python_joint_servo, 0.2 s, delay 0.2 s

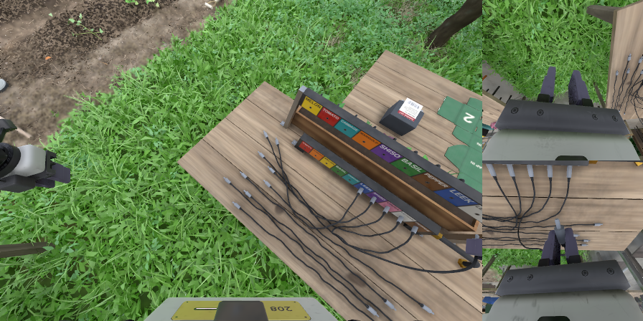R joints 106 129 -103 126 82 -95 28, 165 -587 262, 1 1 -100, -50 -87 -1, 12. L joints 106 94 -99 128 93 -96 55, 330 450 333, 0 0 -100, 34 -94 0, 25. Torso joints 416. Base. Head 0 69. Camera 216 0 739, 36 0 -93, 0 -100 0
right.servo_j([1.849, 2.243, -1.801, 2.194, 1.435, -1.657, 0.486])
right.gripper.move(0.012)
left.servo_j([1.852, 1.639, -1.734, 2.242, 1.632, -1.673, 0.957])
left.gripper.move(0.025)
torso.move(0.416)
base.move(0.000, 0.000, 0.000)
head.move(0.001, 1.200)

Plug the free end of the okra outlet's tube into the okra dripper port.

right.servo_j([1.866, 2.239, -1.838, 1.903, 1.387, -1.599, 0.376])
right.gripper.move(0.000)
left.servo_j([1.850, 1.639, -1.735, 2.242, 1.630, -1.672, 0.956])
torso.move(0.417)
head.move(-0.001, 1.199)
